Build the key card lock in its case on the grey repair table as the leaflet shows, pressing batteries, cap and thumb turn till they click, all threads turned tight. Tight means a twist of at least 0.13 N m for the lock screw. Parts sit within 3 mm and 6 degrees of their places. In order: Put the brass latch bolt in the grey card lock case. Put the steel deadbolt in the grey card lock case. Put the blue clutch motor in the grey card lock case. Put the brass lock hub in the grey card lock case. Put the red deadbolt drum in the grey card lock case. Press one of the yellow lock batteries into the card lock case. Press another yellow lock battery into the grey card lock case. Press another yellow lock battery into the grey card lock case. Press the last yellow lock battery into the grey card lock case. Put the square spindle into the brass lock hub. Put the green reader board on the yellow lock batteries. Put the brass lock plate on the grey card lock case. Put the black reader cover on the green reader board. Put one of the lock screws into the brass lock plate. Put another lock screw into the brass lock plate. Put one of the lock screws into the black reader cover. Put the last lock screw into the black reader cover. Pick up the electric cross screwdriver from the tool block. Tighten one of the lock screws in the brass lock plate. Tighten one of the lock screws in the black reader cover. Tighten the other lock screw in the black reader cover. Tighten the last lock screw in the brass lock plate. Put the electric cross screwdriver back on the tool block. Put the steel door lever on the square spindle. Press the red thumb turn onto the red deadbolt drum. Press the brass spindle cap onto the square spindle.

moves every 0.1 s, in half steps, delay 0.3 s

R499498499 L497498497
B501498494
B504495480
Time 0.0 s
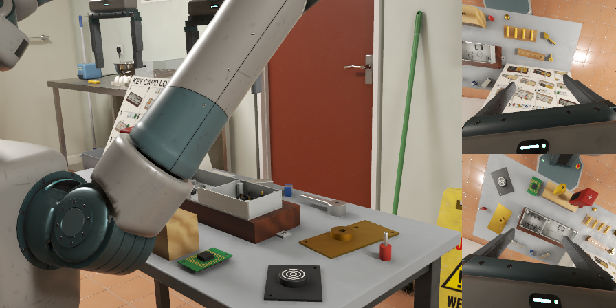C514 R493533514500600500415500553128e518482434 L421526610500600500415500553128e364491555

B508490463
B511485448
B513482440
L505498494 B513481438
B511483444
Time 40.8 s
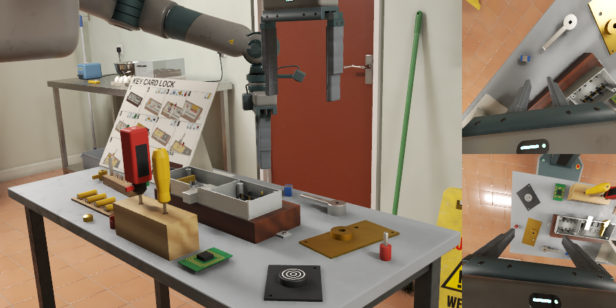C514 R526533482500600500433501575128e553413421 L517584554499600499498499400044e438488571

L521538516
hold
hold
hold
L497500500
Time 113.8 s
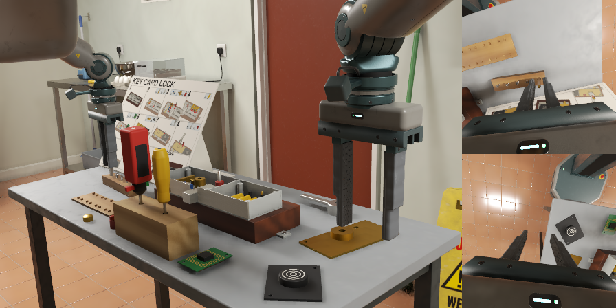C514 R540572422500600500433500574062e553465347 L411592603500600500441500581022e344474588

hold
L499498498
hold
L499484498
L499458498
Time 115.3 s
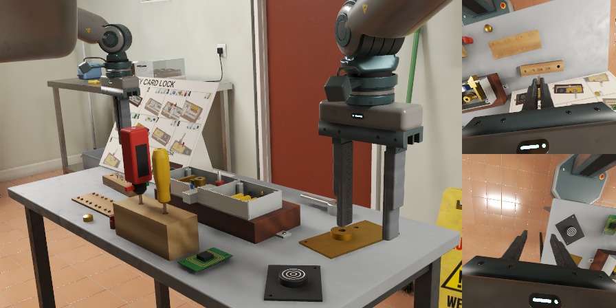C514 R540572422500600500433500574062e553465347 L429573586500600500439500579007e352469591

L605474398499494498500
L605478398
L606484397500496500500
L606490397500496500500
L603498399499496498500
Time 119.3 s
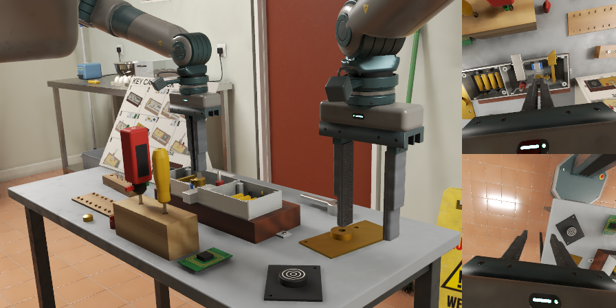C514 R540572421500600500433500574062e553465347 L475581543500600500434500575018e408484587

L497490500
L497476500
L498456501
L498438501
L498432491500496500500
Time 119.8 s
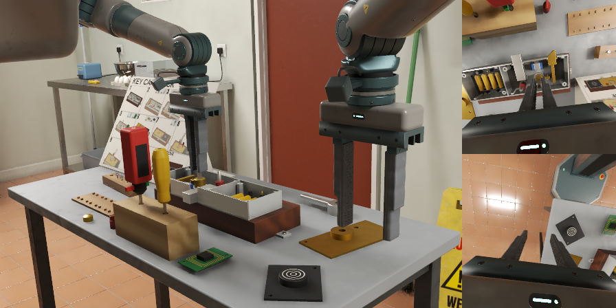C514 R540572421500600500433500574062e553465347 L475580543500600500434500575014e408484587

L498438473500488500500
L501454442500474500500
L504474411500456500500
L507492386500440500522e571532467
L508508371500428500500e582550455
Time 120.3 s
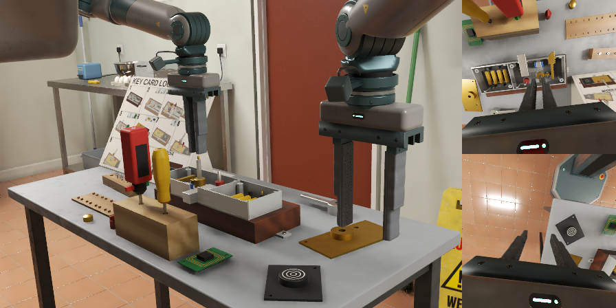C514 R540572421500600500433500574062e553465347 L475568538500600500428500569014e409479588

L507518367500420500500e586558447
L506524366499414498500e581572438
L505530368499412498500
L505538368499410498500
L507544370499412498500
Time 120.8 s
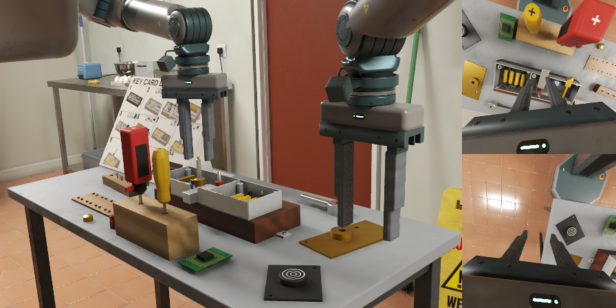C514 R540572421500600500433500574062e553465347 L477570515500600501404500530036e425488580

L506548373499412498500
L506554376499416498500
L506562381500418500500
L505570392500428500500
L503576409499440498500
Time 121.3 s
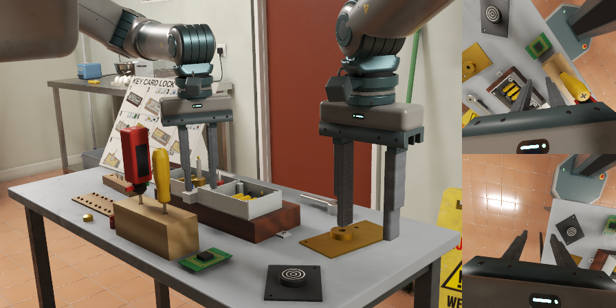C514 R540572421500600500433500574062e553464347 L480580487500600500407500464036e437507563

L502570433500458497500
L499556462
L498538481
hold
L497508497
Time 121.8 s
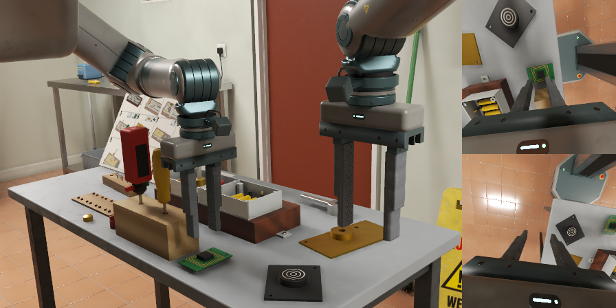C514 R540572421500600500433500574062e553464347 L481593472500600501424500435036e440524546

hold
hold
hold
L499512498500498500500
L497526497
L497534497
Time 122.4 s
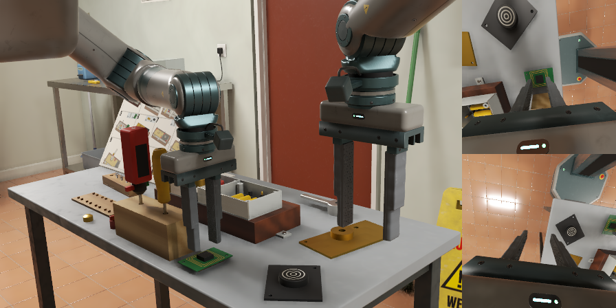C514 R540572421500600500433500574062e553464347 L481596471500600501425501434036e440525545

L496532498
L496522498
hold
hold
hold
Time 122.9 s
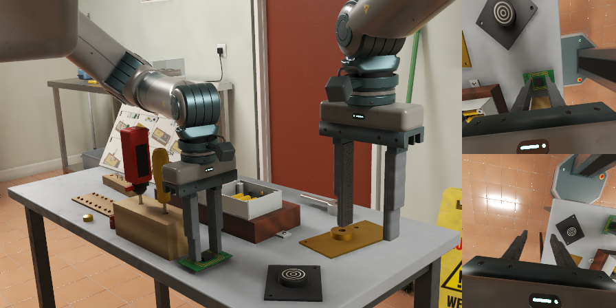C514 R540572421500600500433500574062e553464347 L481601471500600501425500434036e438527544

L498500501499500498477
hold
hold
L498500501500500500500
L497498500
L497488500
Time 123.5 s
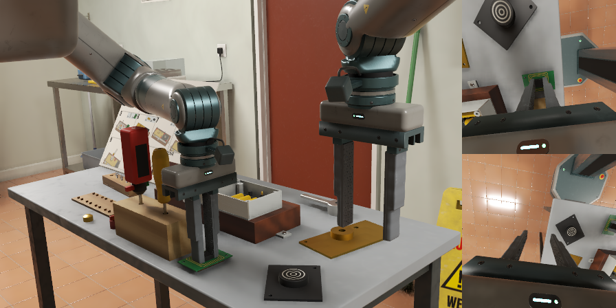C514 R540572421500600500433500574062e553464347 L481602471500600500425500434021e438528544

L497472503
L502438512
L508408525
L520394549
L533398574
L543418596
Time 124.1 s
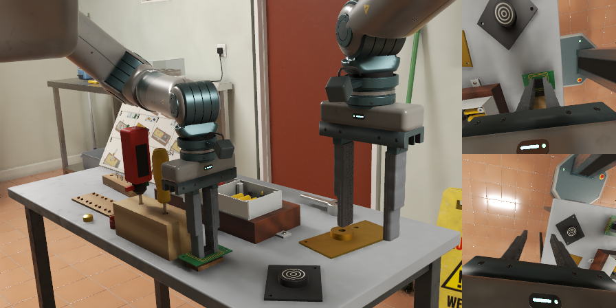C514 R540572421500600500433500574062e553464347 L481596471500600500425500434021e439524546

L550438611
L554458622
L553476624
L551494619
L547508607
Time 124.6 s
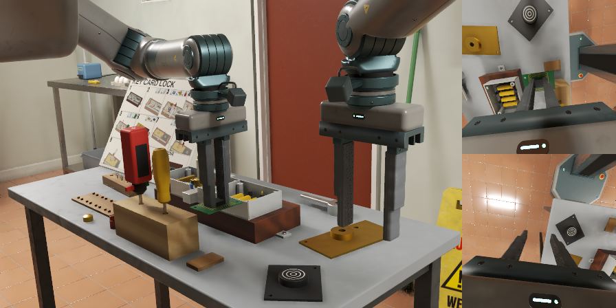C514 R540572421500600500433500574062e553464347 L489579488500600500425500434021e439511559

L535518580
L522522552
L509518526
hold
hold
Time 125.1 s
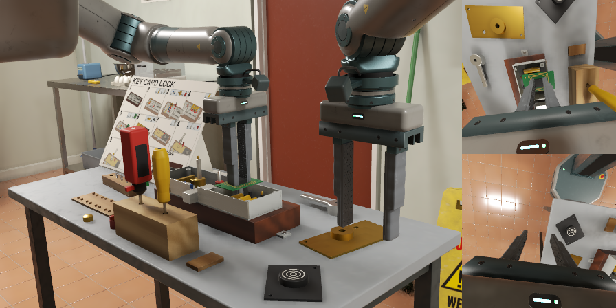C514 R540572421500600500433500574062e553464347 L499580510500600500425500434021e435506566

hold
hold
L497510500
L497520500
L497526500
L497522500
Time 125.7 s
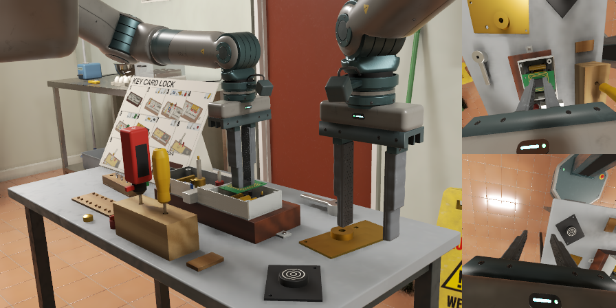C514 R540572421500600500433500574062e553464347 L500581512500600500425500434021e434506566

L497514500
hold
L497502500
hold
hold
